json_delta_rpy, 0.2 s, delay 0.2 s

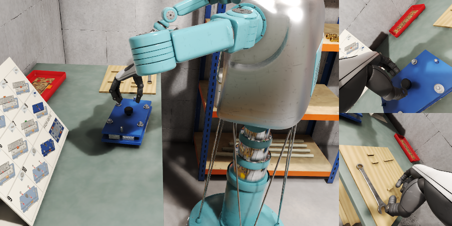R 581 -157 80, 0 0 -100, 61 79 0, 15, tips 17 26 106, 17 68 108, 6 43 74. L 388 300 117, -3 -1 -100, -93 -36 4, 46, tips 15 -17 124, 24 -77 125, 7 -77 125. Base. Camera -184 1152 635, 38 -79 -49, -89 -46 5

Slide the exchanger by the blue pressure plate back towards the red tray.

{"left": {"position": {"x": 0.2, "y": -0.2, "z": -12.3}, "grip": 0.33, "thumb": {"thumb_x": -0.4, "thumb_y": -1.5, "thumb_z": -0.6}, "index": {"index_x": 0.0, "index_y": 1.7, "index_z": -0.5}, "middle": {"middle_x": -0.5, "middle_y": 2.3, "middle_z": -0.3}}}
